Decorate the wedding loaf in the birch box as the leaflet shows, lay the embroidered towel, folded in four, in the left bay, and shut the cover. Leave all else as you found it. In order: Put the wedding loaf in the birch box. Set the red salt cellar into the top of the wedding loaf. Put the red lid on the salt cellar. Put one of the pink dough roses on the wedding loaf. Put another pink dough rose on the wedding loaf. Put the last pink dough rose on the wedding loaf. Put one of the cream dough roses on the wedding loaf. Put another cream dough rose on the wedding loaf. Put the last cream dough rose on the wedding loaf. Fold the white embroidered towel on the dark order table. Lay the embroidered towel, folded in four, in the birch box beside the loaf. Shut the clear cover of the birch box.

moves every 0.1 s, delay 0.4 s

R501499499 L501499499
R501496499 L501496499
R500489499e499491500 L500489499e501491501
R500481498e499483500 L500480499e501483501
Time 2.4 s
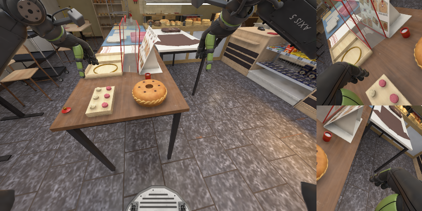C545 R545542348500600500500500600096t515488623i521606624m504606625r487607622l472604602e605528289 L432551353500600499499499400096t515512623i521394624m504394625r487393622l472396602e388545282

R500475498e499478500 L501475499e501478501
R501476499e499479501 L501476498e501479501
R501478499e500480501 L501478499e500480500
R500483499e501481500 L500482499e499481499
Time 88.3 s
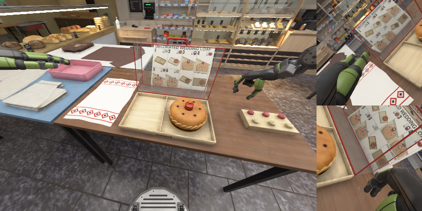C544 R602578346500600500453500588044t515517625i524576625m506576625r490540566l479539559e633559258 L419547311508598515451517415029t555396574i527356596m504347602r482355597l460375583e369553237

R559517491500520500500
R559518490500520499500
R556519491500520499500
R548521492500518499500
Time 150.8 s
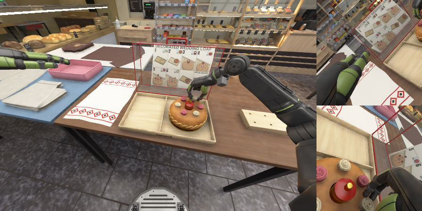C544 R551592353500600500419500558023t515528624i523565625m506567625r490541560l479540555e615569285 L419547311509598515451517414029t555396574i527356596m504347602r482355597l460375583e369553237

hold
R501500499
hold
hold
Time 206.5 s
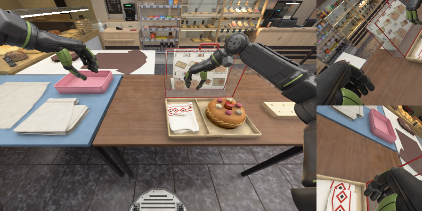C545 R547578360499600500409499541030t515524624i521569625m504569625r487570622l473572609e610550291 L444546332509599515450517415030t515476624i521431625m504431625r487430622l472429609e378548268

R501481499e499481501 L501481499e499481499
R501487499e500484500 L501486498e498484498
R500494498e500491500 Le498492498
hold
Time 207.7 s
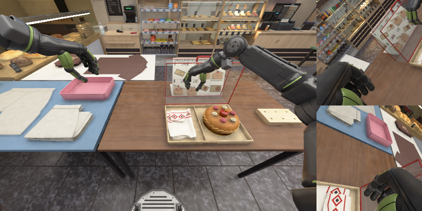C545 R547580359499600500409499541030t515524624i521569625m504569625r487570622l473572609e610551291 L444548331509598515450517415030t515476624i521431625m504431625r487430622l472429609e377549267

B511530441
B512535433
B513538428
B514538426
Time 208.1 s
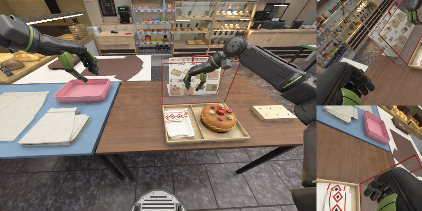C544 R546580360498600500409498541030t515524624i521569625m504569625r487570622l473572609e609551291 L443548332508599515450517415030t515476624i521431625m504431625r487431622l472429609e376549267

B515537426
B514536429
R502499500 B512533435
B510529444
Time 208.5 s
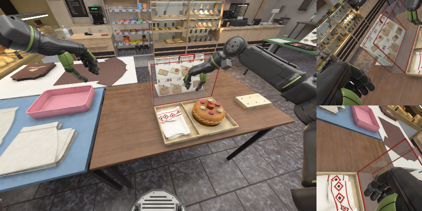C545 R547580359499600500409499541030t515524624i521569625m504569625r487570622l473572609e609551288 L443548332509599515450517415030t515476624i521431625m504431625r487430622l472429609e377549271

B508523456
B505516468
B503509482
hold
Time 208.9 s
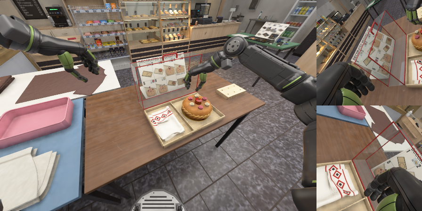C545 R547580359499600500409499541030t515524624i521569625m504569625r487570622l473572609e610551291 L444548332509599515450517415030t515476624i521431625m504431625r487430622l472429609e378549267

hold
hold
hold
hold
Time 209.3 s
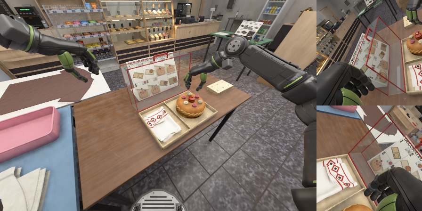C545 R547580359499600500409499541030t515524624i521569625m504569625r487570622l473572609e611551290 L444548331509599515450517415030t515476624i521431625m504431625r487430622l472429609e379549267

R493494508503503503500
R487489518506506507500
R480485527510509511500
R475481534512511514500
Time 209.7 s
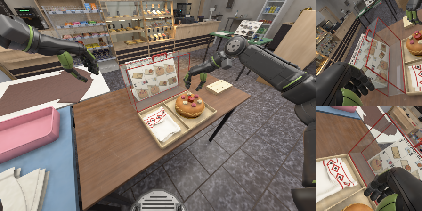C545 R547580359499600500409499541030t515524624i521569625m504569625r487570622l473572609e610551291 L443548331509599515450517415030t515476624i521431625m504431625r487431622l472429609e377549267

R472478538514512516500
R471478540514513516500e484503512
R470479540514513516500e482504512
R469478540515513516500e478503515
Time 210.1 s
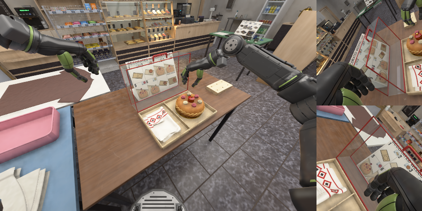C545 R541576367490599509413487548030t515524624i521569625m504569625r487570622l472572609e608551293 L443548332509599515450517415030t515476624i521431625m504431625r487430622l472429609e378549267

R470479540515513516500
R470477540515513516500
R473483535513512515500
R477484529512510513500
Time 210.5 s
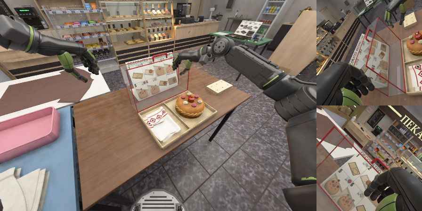C545 R528567385471591531429458557030t515524624i521569625m504569625r487570622l472572609e601553297 L443548331509599515450517415030t515476624i521431625m504431625r487431622l472429609e378549267

R483487522509507509500
R488490514506505506500
R495495506504503504500
R500498501
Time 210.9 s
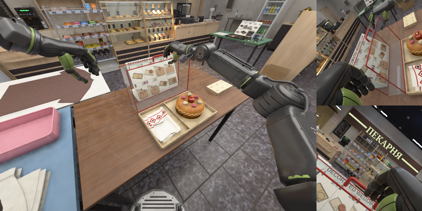C545 R516560401461576551450436558030t515524624i521569625m504569625r487570622l472572609e590555304 L443549331509599515450517415030t515476624i521431625m504431625r487430622l472429609e377550266

hold
hold
hold
hold
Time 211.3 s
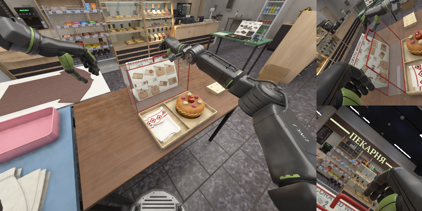C545 R509555410458565563464424554030t515524624i521569625m504569625r487570622l472572609e582557306 L443549331509599515450517415030t515476624i521431625m504431625r487430622l472429609e378550266

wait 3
R499504502
R497509506
R494511509
R494510509
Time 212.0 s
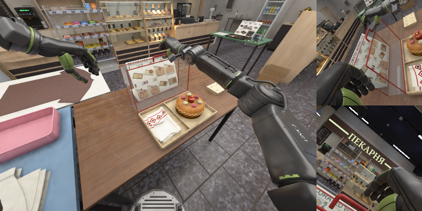C545 R509555411458564564464423553030t515524624i521569625m504569625r487570622l472572609e582557307 L443549331509598515450517415030t515476624i521431625m504431625r487430622l472429609e378550266

R495509508
R496508505
R498506502
Rt500495501
